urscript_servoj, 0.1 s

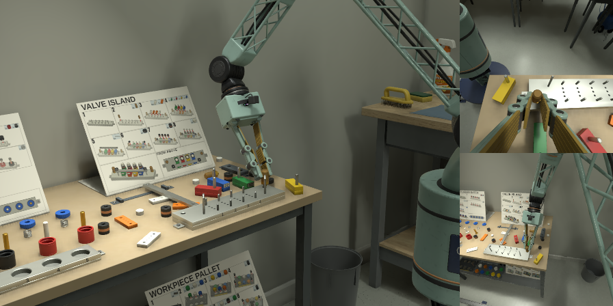R joints 94 37 106 25 66 -155, 114 -607 70, 41 40 -82, 70 -72 0, 20. Torso joints 21. Base. Camera 1758 -305 621, -93 -23 -28, -23 97 -2
servoj([1.6441, 0.6499, 1.8570, 0.4279, 1.1517, -2.6983])
rq_move(225)
set_torso([0.021])
set_base([0.000, 0.000, 0.0000])

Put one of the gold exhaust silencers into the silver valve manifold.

servoj([1.6438, 0.6561, 1.8580, 0.4304, 1.1438, -2.7018])
rq_move(255)
set_base([0.000, 0.000, -0.0002])
